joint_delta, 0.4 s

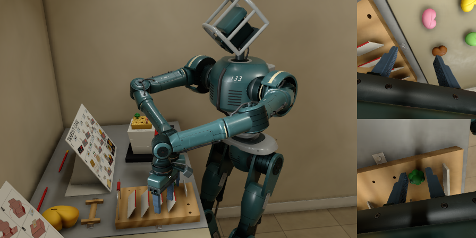R joints 87 15 -115 96 -96 65 28, 406 -24 49, 0 0 -100, -82 58 0, 34. L joints 94 20 -111 57 -76 76 143, 600 166 151, 0 -1 -100, 95 32 0, 68. Torso joints 436. Base. Camera 1170 904 836, -61 -70 -38, -75 66 -2

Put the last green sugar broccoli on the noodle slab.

R500500500500500500500494 B500500500
